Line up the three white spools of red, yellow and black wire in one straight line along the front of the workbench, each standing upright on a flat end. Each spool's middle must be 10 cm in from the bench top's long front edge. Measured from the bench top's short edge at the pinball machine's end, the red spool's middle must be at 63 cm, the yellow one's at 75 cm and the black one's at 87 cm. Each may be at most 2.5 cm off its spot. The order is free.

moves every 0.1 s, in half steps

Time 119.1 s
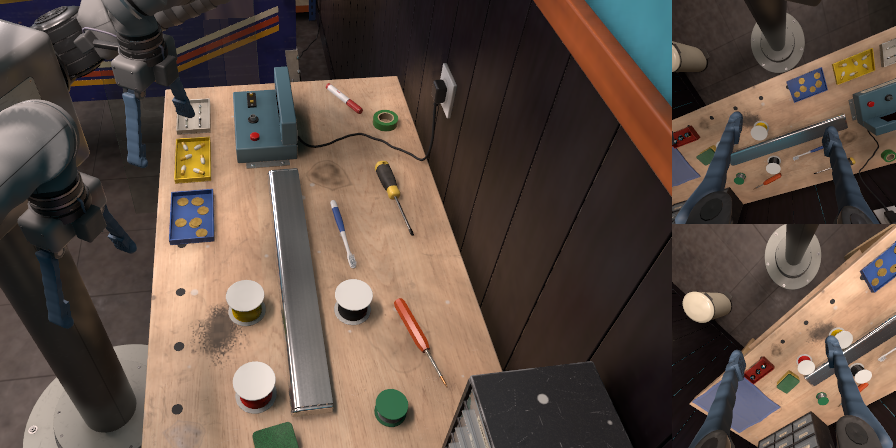C548 R423675380500600500540500591124e372629316 L435668449500600500540500592124e467626523

L500500500500500500474
R484500490500504500500 L509510491
R461500472500510500500 L522526477500498500500
R431500450500516500500 L539546456
R407500433500522500500 L552562441500496500500
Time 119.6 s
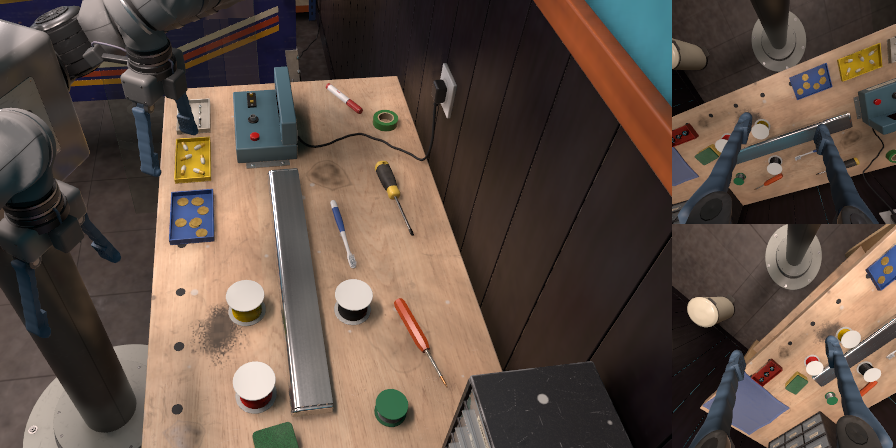C548 R415675374500600500546500589124e366630313 L439673445499600500539500592098e468628521

R392500424500526500500 L562572434500496500500
R386500420500528500500 L565576430499496498500
R387500422499528503500 L565578430499496498500
R390500423499528503500 L565580430499496498500
R400500431499524503500 L563584431499496498500
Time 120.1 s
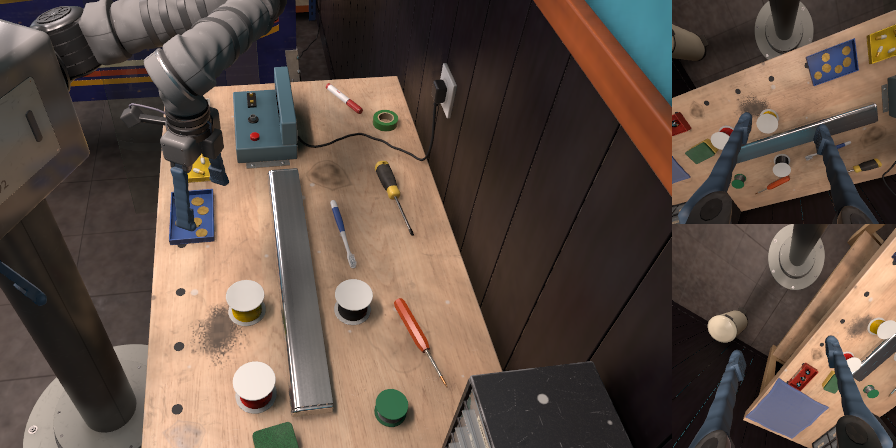C548 R392675357501600500563499578124e336637305 L453690430499600500536500593098e472636511

R415500440499520503500 L562586434499496498500
R440500460499514503500 L557590436499496498500e511556451
R468500477 L556594441499496498500
R488500492 L549598449499496498500
L540598457499496498500
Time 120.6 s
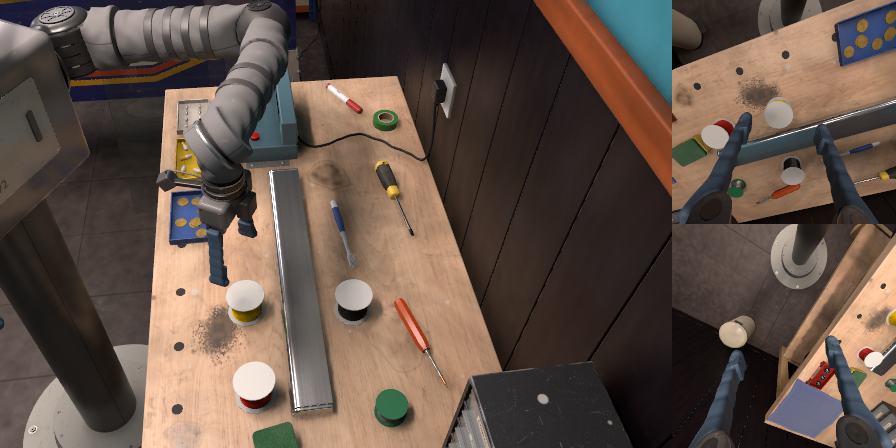C548 R382675351500600500569500572124e320643305 L465709417499600501533499594098e474647500

L526590470
L514576483
L507552492
L503528497497498499500
hold
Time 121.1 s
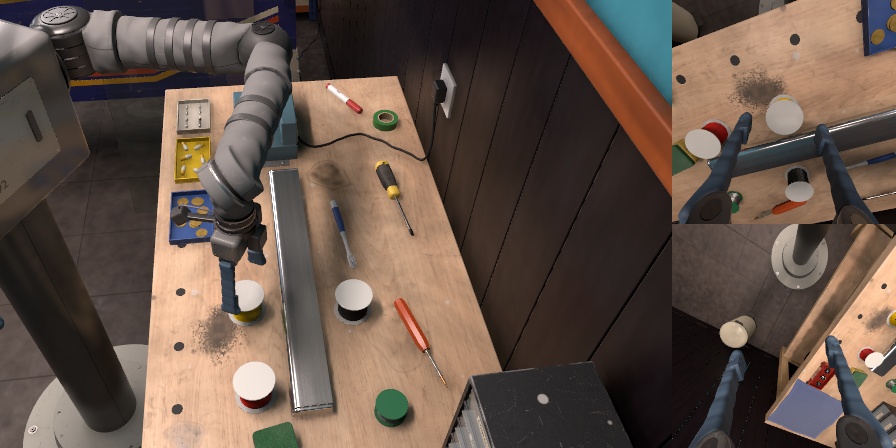C548 R382675351500600500569500572124e320643305 L467722414499600500532500595098e475655497

hold
hold
L501534502
L501566502499500498500e500544500
L501582502e500554500
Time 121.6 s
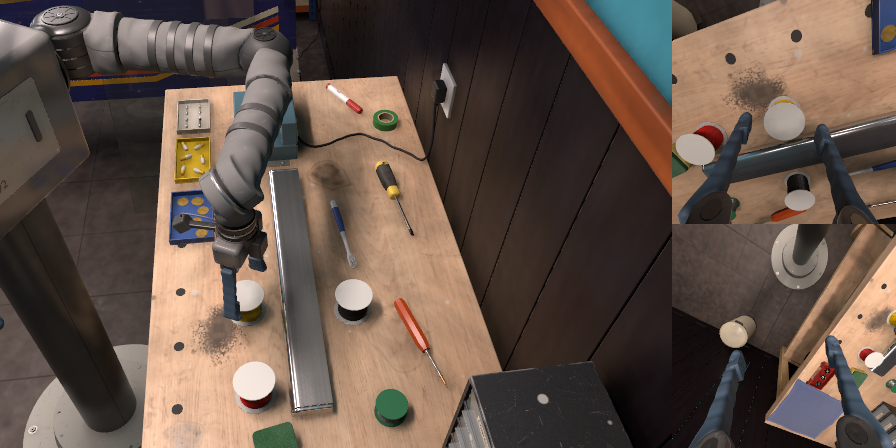C548 R382675351500600500569500572124e320643305 L467729414500600500532500595098e475658498

L500570500499500498460e497546499
L500546500499500498460e499530498
L500526500500502500460
L500512500
L500504500500500500460
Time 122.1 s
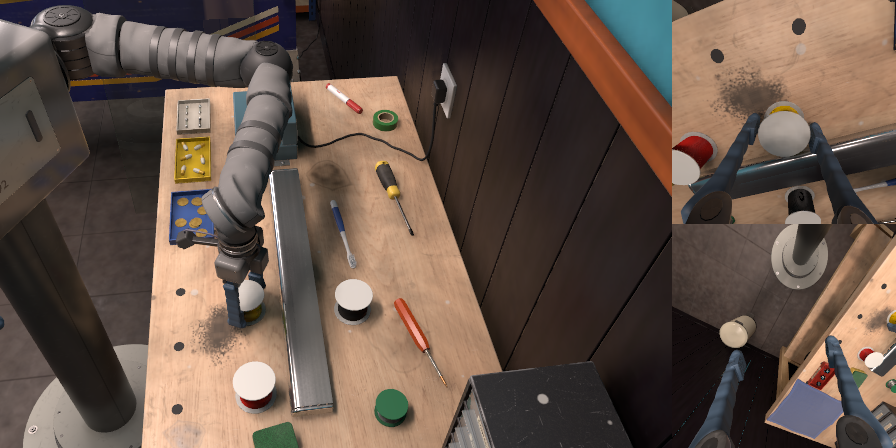C548 R382675351500600500569500572124e320643305 L467737414500600500532500595064e475665497

L500502500500500500460
L500500500500500500490
L500500500500500500490
L500500500500500500490
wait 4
L500480500
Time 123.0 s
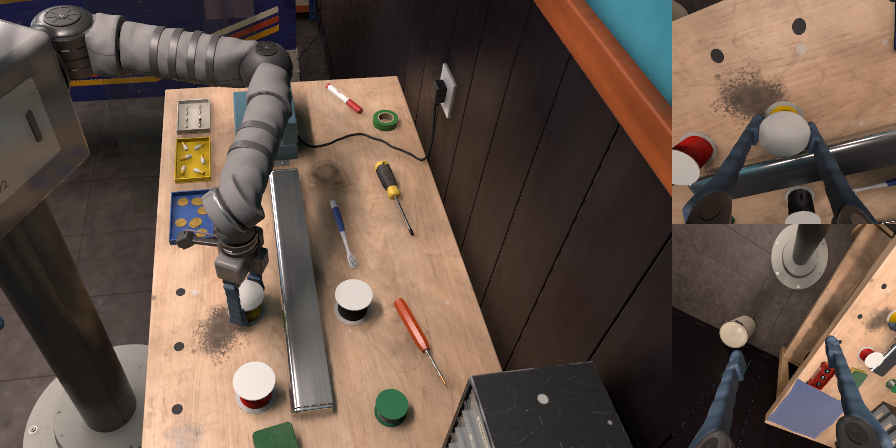C548 R382675351500600500569500572124e320643305 L467737414500600500532500595063e475665497

L500456500
L500430500
L500422500
L500442500
L500468500
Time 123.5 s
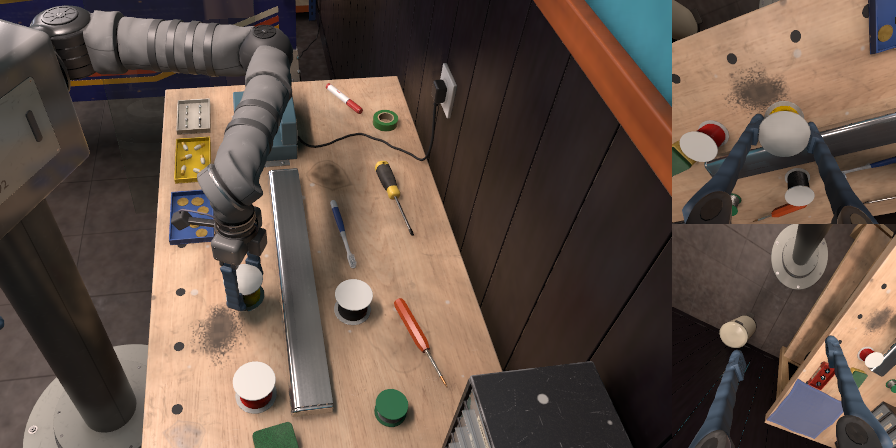C548 R382675351500600500569500572124e320643305 L467725414500600500532500595063e475657498

hold
hold
hold
L476492487
L452488472
L419494454e493508442
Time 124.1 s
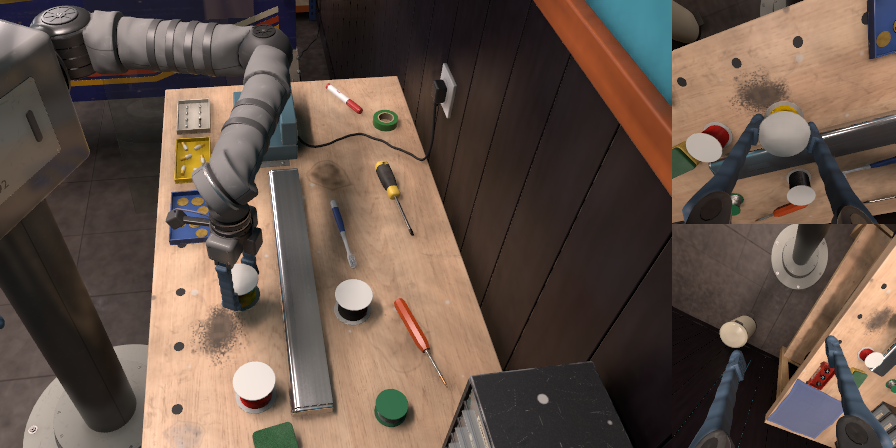C548 R382675351500600500569500572124e320643305 L464723413500600500532500595063e475656495

L407512446
L419542454
L446564468
L471568485
L489556494
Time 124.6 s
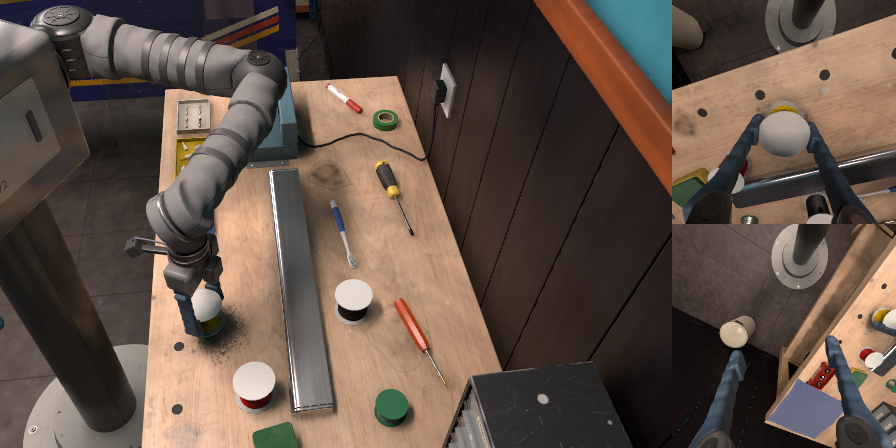C548 R382675351500600500569500572124e320643305 L450732404500600500532500595063e473663484

L497538499
L500524500500500500535
L502512499
L500506500
hold
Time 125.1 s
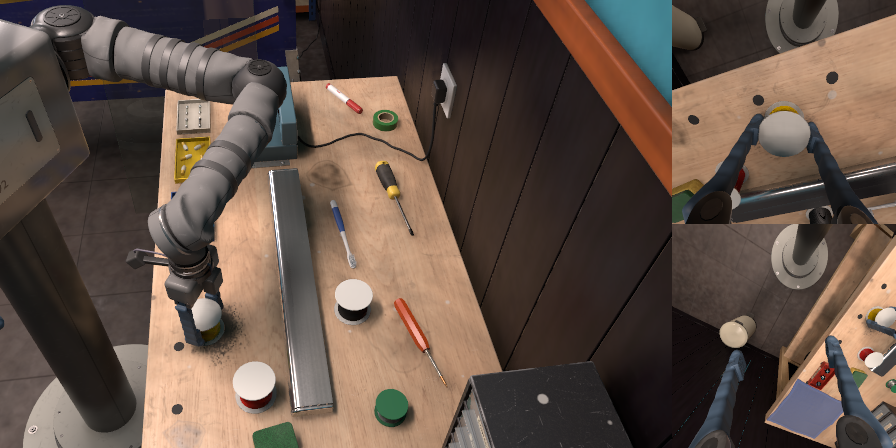C548 R382675351500600500569500572124e320643305 L449737404500600500532500595070e472666484

hold
hold
hold
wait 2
L500470500
L501438497e502468499
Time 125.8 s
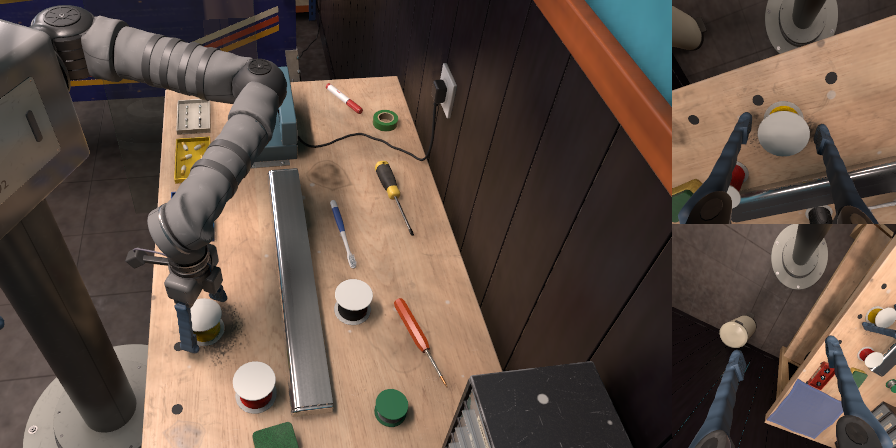C548 R382675351500600500569500572124e320643305 L449735404500600500532500595098e472666484

L509404487e501446493
L521394473e496436482
L543412445e488440459
L564440420e480454437
L580472401e471474419
